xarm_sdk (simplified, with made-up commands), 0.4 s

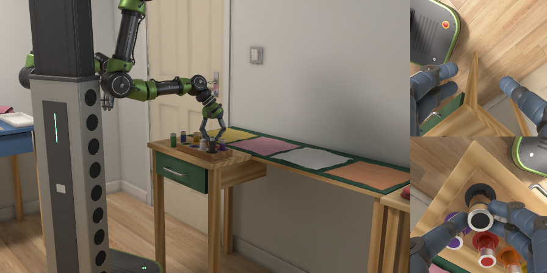R 304 -407 876, 0 0 -100, -38 93 0, 18, tips 0 -18 145, 12 19 146, -12 16 146. L 359 200 953, 0 0 -100, 94 34 0, 45, tips 0 32 146, 12 -30 147, -12 -30 147. Base. Camera -1338 -1252 1337, 86 46 -24, 47 -88 0
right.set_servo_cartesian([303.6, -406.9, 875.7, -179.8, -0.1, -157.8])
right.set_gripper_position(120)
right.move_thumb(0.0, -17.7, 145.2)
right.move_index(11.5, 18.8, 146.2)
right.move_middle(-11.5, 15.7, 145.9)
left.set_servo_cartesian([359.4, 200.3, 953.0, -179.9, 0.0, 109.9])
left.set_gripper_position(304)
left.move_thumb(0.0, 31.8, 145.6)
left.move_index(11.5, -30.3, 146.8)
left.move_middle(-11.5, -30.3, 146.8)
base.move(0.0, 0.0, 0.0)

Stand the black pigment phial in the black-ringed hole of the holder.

right.set_servo_cartesian([303.4, -406.9, 862.5, -179.8, -0.1, -157.9])
right.set_gripper_position(16)
right.move_thumb(0.0, -9.5, 142.7)
right.move_index(11.5, 10.9, 143.4)
right.move_middle(-11.5, 10.8, 144.0)
left.set_gripper_position(308)
left.move_thumb(0.0, 32.2, 146.0)
left.move_index(11.5, -30.7, 146.8)
left.move_middle(-11.5, -30.7, 146.8)
